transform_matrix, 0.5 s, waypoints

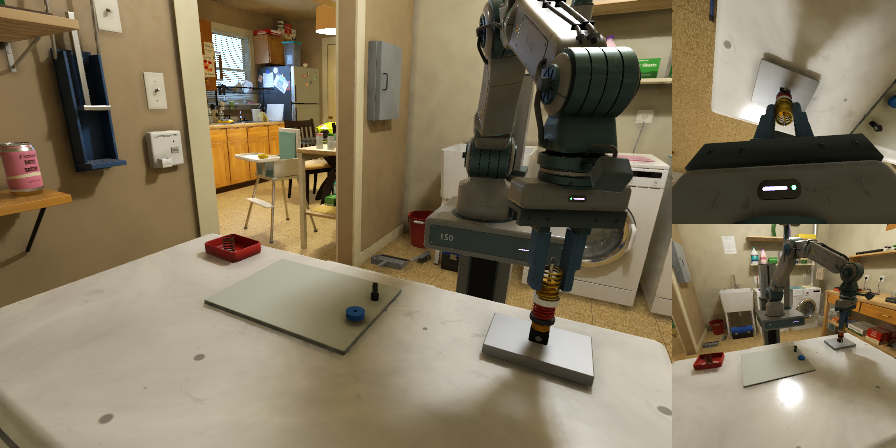R 642 167 104, 0 0 -100, 41 -91 0, 24. Camera 1136 150 307, -83 -48 -30, -50 87 0
matrix: 0.912 0.411 0.003 0.642 0.411 -0.912 -0.004 0.167 0.001 0.004 -1.000 0.104; gripper: 0.024

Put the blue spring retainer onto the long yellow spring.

matrix: 0.914 0.407 0.003 0.642 0.407 -0.914 -0.003 0.167 0.002 0.004 -1.000 0.115; gripper: 0.046
